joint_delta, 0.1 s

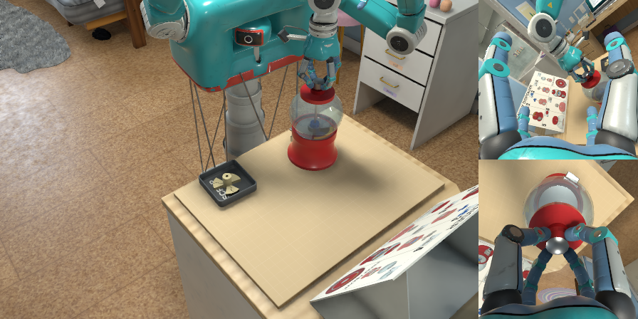R joints 144 33 -127 85 -28 68 143, 461 -71 238, 2 0 -100, 12 99 0, 26, tips 0 -21 121, 20 0 121, 0 19 120, -20 0 121. L joints 57 31 12 133 -95 80 -76, 374 118 410, 35 -93 -7, -94 -35 0, 126, tips 0 73 123, 73 0 123, 0 -73 123, -73 0 123. Torso joints 377. Camera 1170 -707 863, -64 37 -68, 53 85 -4

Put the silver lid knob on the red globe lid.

R491507515501485504450507t500496500i503500500m500503500r498500500
